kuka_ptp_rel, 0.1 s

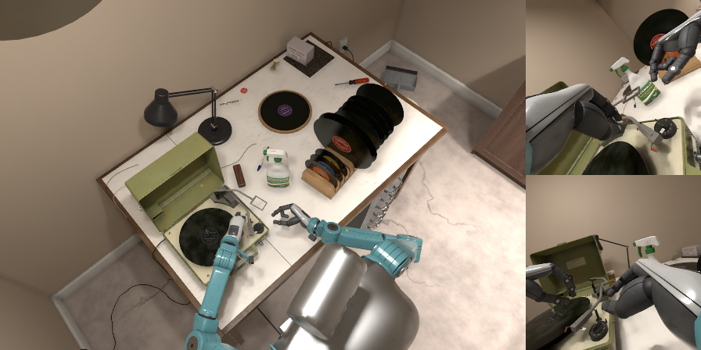R joints 1 39 -26 123 -32 -24 124, 483 -153 170, 56 74 -37, 82 -47 32, 4, tips 15 33 124, 16 60 126, 6 44 75. L joints 53 23 -58 100 37 -40 15, 551 -38 178, 31 -36 -88, -57 67 -48, 4, tips 15 -37 125, 21 -57 126, 4 -56 125. Torso joints 298. Base. Camera 7 243 1609, 40 -29 -87, -66 -75 -5

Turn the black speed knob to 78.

R: PTP_REL {A1 -0.18, A2 0.06, A3 0.11, A4 0.16, A5 -0.02, A6 0.00, A7 -0.01}
R: GRIP(3.5)
L: PTP_REL {A1 -0.02, A2 0.02, A3 0.01, A4 0.05, A5 -0.03, A6 -0.02, A7 0.02}
L: GRIP(3.9)
